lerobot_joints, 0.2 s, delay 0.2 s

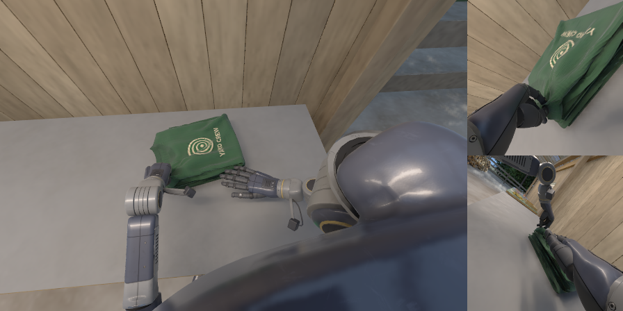R joints -34 -58 31 117 108 -37 -97, 266 -170 82, 34 33 -88, 62 62 47, 28, tips 55 104 74, 27 140 101, 4 153 102, -17 145 97, -40 123 85. L joints 52 -4 -78 111 -15 -67 -3, 435 61 92, 18 14 -97, -91 40 -10, 0, tips 16 -56 120, 20 -67 126, 5 -39 120, -13 -51 121, -27 -53 109. Torso joints 641. Base. Head -28 58. Camera 92 -33 688, 47 -25 -85, -47 -88 0
{"right_j1.pos": -33.6, "right_j2.pos": -57.8, "right_j3.pos": 30.8, "right_j4.pos": 117.2, "right_j5.pos": 107.9, "right_j6.pos": -37.1, "right_j7.pos": -97.4, "right_grip.pos": 29, "right_thumb_x.pos": 55.5, "right_thumb_y.pos": 103.7, "right_thumb_z.pos": 74.0, "right_index_x.pos": 26.6, "right_index_y.pos": 140.5, "right_index_z.pos": 100.7, "right_middle_x.pos": 4.3, "right_middle_y.pos": 153.3, "right_middle_z.pos": 102.3, "right_ring_x.pos": -17.4, "right_ring_y.pos": 144.7, "right_ring_z.pos": 97.5, "right_little_x.pos": -39.9, "right_little_y.pos": 122.5, "right_little_z.pos": 84.7, "left_j1.pos": 52.2, "left_j2.pos": -4.0, "left_j3.pos": -77.7, "left_j4.pos": 111.1, "left_j5.pos": -14.5, "left_j6.pos": -66.9, "left_j7.pos": -2.8, "left_grip.pos": 0, "left_thumb_x.pos": 16.1, "left_thumb_y.pos": -56.2, "left_thumb_z.pos": 119.7, "left_index_x.pos": 20.3, "left_index_y.pos": -67.0, "left_index_z.pos": 125.6, "left_middle_x.pos": 4.9, "left_middle_y.pos": -38.7, "left_middle_z.pos": 119.9, "left_ring_x.pos": -12.8, "left_ring_y.pos": -51.3, "left_ring_z.pos": 121.1, "left_little_x.pos": -27.2, "left_little_y.pos": -52.7, "left_little_z.pos": 108.7, "t1.pos": 641.5, "forward.pos": 0.0, "left.pos": 0.0, "turn_left.pos": 0.0, "pan.pos": -28.0, "tilt.pos": 58.1}

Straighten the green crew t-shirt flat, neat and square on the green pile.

{"right_j1.pos": -33.6, "right_j2.pos": -57.9, "right_j3.pos": 30.8, "right_j4.pos": 117.3, "right_j5.pos": 107.9, "right_j6.pos": -37.1, "right_j7.pos": -97.4, "right_grip.pos": 28, "right_thumb_x.pos": 55.5, "right_thumb_y.pos": 103.7, "right_thumb_z.pos": 74.0, "right_index_x.pos": 26.9, "right_index_y.pos": 141.7, "right_index_z.pos": 98.5, "right_middle_x.pos": 4.3, "right_middle_y.pos": 152.7, "right_middle_z.pos": 102.8, "right_ring_x.pos": -17.5, "right_ring_y.pos": 144.8, "right_ring_z.pos": 97.3, "right_little_x.pos": -40.0, "right_little_y.pos": 122.1, "right_little_z.pos": 85.2, "left_j1.pos": 50.2, "left_j2.pos": -4.8, "left_j3.pos": -75.5, "left_j4.pos": 111.1, "left_j5.pos": -15.1, "left_j6.pos": -66.8, "left_j7.pos": -3.0, "left_grip.pos": 0, "left_thumb_x.pos": 19.7, "left_thumb_y.pos": -78.5, "left_thumb_z.pos": 105.1, "left_index_x.pos": 20.2, "left_index_y.pos": -45.8, "left_index_z.pos": 117.7, "left_middle_x.pos": 5.5, "left_middle_y.pos": -38.0, "left_middle_z.pos": 119.0, "left_ring_x.pos": -12.8, "left_ring_y.pos": -51.9, "left_ring_z.pos": 121.1, "left_little_x.pos": -27.1, "left_little_y.pos": -52.6, "left_little_z.pos": 108.8, "t1.pos": 641.2, "forward.pos": 0.0, "left.pos": 0.1, "turn_left.pos": 0.0, "pan.pos": -27.9, "tilt.pos": 58.1}
